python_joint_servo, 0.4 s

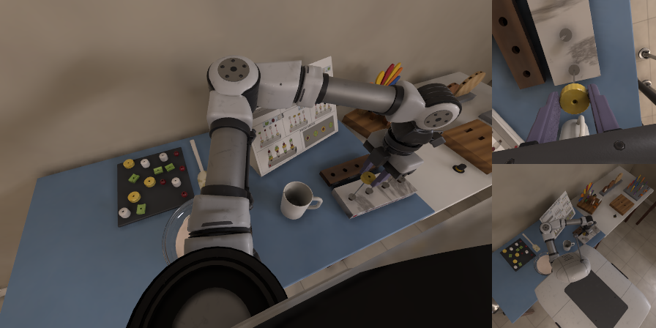R joints 17 106 90 106 75 86 -30, 400 -457 156, 0 0 -100, -100 5 0, 34. Torso joints 682. Base. Head -22 52. Camera 239 -28 606, 57 -23 -79, -38 -93 0
arm.servo_j([0.297, 1.841, 1.575, 1.846, 1.313, 1.499, -0.516])
arm.gripper.move(0.034)
torso.move(0.682)
base.move(0.000, 0.000, 0.000)
head.move(-0.385, 0.908)

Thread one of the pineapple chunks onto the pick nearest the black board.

arm.servo_j([0.302, 1.823, 1.602, 1.851, 1.339, 1.477, -0.520])
arm.gripper.move(0.032)
